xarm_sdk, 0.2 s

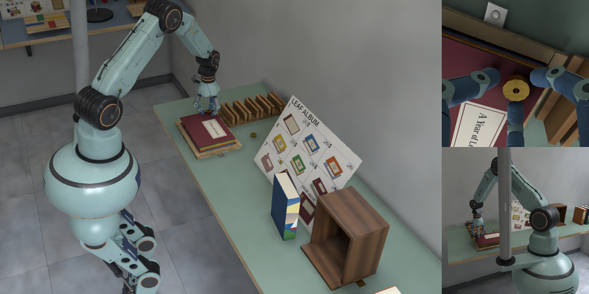R 409 321 62, 0 0 -100, 100 2 0, 35, tips 0 -26 147, 22 13 146, -22 13 147. Base. Camera 73 -1390 1198, 18 77 -61, 97 -22 0
arm.set_servo_cartesian([408.9, 321.1, 62.1, -179.8, -0.2, 91.2])
arm.set_gripper_position(211)
arm.move_thumb(0.0, -25.9, 146.7)
arm.move_index(22.1, 12.6, 146.2)
arm.move_middle(-22.2, 12.9, 146.6)
base.move(0.0, 0.0, 0.0)

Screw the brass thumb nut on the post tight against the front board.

arm.set_servo_cartesian([408.9, 321.1, 62.1, -179.8, -0.2, 120.7])
arm.set_gripper_position(212)
arm.move_thumb(0.0, -26.4, 146.7)
arm.move_index(22.8, 13.1, 146.3)
arm.move_middle(-22.5, 13.5, 146.6)
base.move(-0.1, 0.1, 0.0)
